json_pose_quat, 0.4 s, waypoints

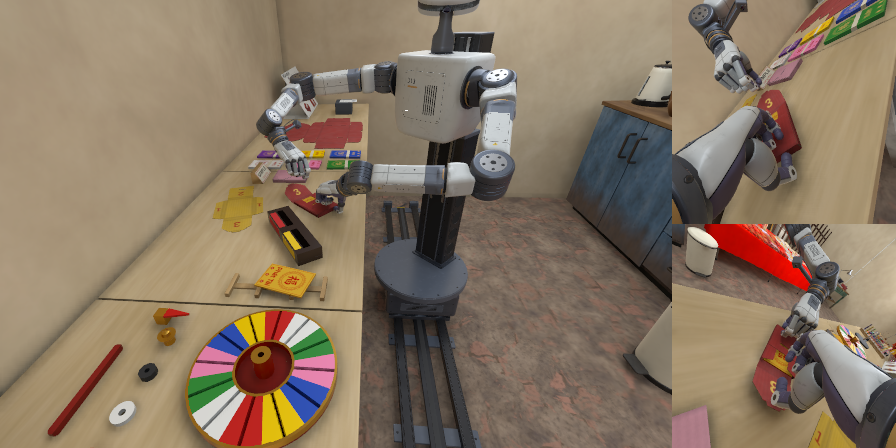R 534 -181 61, -1 15 -99, -4 99 15, 15, tips 17 27 105, 17 70 108, 6 43 74, -10 40 66, -21 39 60. L 525 -25 5, 1 -26 -97, -3 97 -26, 12, tips 17 -28 107, 17 -66 108, 6 -43 74, -10 -40 66, -22 -39 60. Base. Camera 1077 698 525, -52 -66 -54, -77 64 -4
{"right": {"position": [0.534, -0.181, 0.061], "rotation": [0.002, 0.021, -0.997, -0.076], "gripper": 0.015, "thumb": [0.017, 0.027, 0.105], "index": [0.017, 0.070, 0.108], "middle": [0.006, 0.043, 0.074], "ring": [-0.010, 0.040, 0.066], "little": [-0.021, 0.039, 0.060]}, "left": {"position": [0.525, -0.025, 0.005], "rotation": [0.004, -0.017, 0.992, -0.129], "gripper": 0.012, "thumb": [0.017, -0.028, 0.107], "index": [0.017, -0.066, 0.108], "middle": [0.006, -0.043, 0.074], "ring": [-0.010, -0.040, 0.066], "little": [-0.022, -0.039, 0.060]}, "base": [0.000, 0.000, 0.000]}

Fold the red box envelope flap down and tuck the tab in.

{"right": {"position": [0.538, -0.200, 0.045], "rotation": [0.003, 0.021, -0.998, -0.064], "gripper": 0.018, "thumb": [0.017, 0.024, 0.106], "index": [0.016, 0.070, 0.107], "middle": [0.006, 0.044, 0.074]}, "left": {"position": [0.525, -0.025, -0.002], "rotation": [0.003, -0.017, 0.992, -0.123], "gripper": 0.014, "thumb": [0.017, -0.028, 0.106], "index": [0.016, -0.070, 0.111], "ring": [-0.010, -0.041, 0.065], "little": [-0.021, -0.039, 0.059]}}
